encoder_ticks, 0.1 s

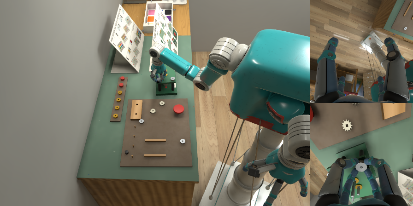R joints -20 14 93 97 19 -111 35, -114 -657 120, -1 0 -100, -59 -80 1, 24, tips 0 -18 123, 18 0 124, 0 19 123, -20 0 124. L joints 106 25 -65 79 -74 102 -11, 418 -7 507, 0 0 -100, 0 -100 0, 126, tips 0 73 123, 73 0 123, 0 -73 123, -73 0 123. Torso joints 664. Base. Camera 782 -120 1165, -53 -35 -77, -48 87 -6
1820,2203,3102,3150,2266,786,2444,24,0,-18,123,18,0,124,0,19,123,-20,0,124,3251,2335,1307,2949,1202,3208,1924,126,0,73,123,73,0,123,0,-73,123,-73,0,123,664,0,0,2048

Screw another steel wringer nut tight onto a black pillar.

1847,2207,3129,3148,2232,775,2531,9,0,-17,122,11,0,122,0,14,121,-15,0,122,3251,2334,1307,2949,1202,3208,1923,126,0,73,123,73,0,123,0,-73,123,-73,0,123,663,0,0,2048
